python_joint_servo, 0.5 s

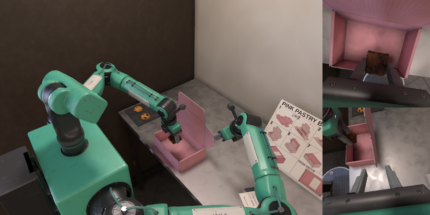R joints 82 32 -81 89 107 -62 -39, 647 -19 239, 0 64 -77, 100 0 0, 45. L joints 89 46 -101 117 74 -78 73, 534 185 134, 17 2 -99, -3 -100 -2, 48. Torso joints 658. Base. Camera -17 -638 1083, 41 68 -61, 83 -55 -7
right.servo_j([1.432, 0.562, -1.410, 1.547, 1.867, -1.085, -0.684])
right.gripper.move(0.045)
left.servo_j([1.549, 0.797, -1.760, 2.046, 1.286, -1.360, 1.266])
left.gripper.move(0.048)
torso.move(0.658)
base.move(0.000, 0.000, 0.000)

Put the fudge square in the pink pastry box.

right.servo_j([1.432, 0.562, -1.409, 1.549, 1.867, -1.085, -0.683])
left.servo_j([1.442, 0.657, -1.817, 1.949, 1.210, -1.287, 1.334])
left.gripper.move(0.046)
base.move(0.000, 0.000, -0.001)
